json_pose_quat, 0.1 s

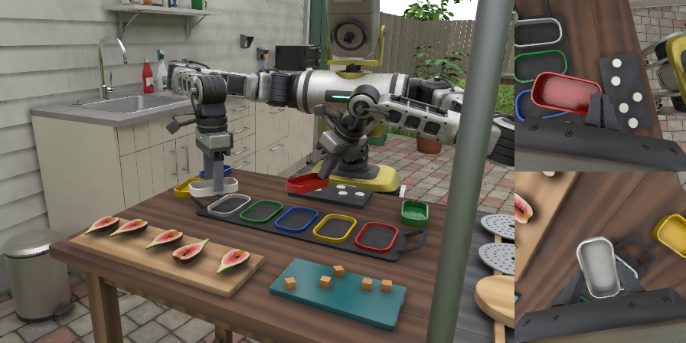R 470 -214 87, 0 0 -100, -66 -75 0, 57. L 308 3 88, -21 -42 -88, -89 45 0, 2. Base. Camera 1248 250 407, -86 -39 -31, -41 91 0
{"right": {"position": [0.470, -0.214, 0.087], "rotation": [0.001, -0.935, 0.354, -0.002], "gripper": 0.057}, "left": {"position": [0.308, 0.003, 0.088], "rotation": [0.206, 0.508, -0.826, 0.129], "gripper": 0.002}, "base": [0.000, 0.000, 0.000]}

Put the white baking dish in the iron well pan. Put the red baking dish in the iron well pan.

{"right": {"position": [0.449, -0.210, 0.084], "rotation": [-0.001, -0.971, 0.237, 0.001], "gripper": 0.054}, "left": {"position": [0.336, 0.061, 0.087], "rotation": [0.195, 0.568, -0.786, 0.144], "gripper": 0.000}}
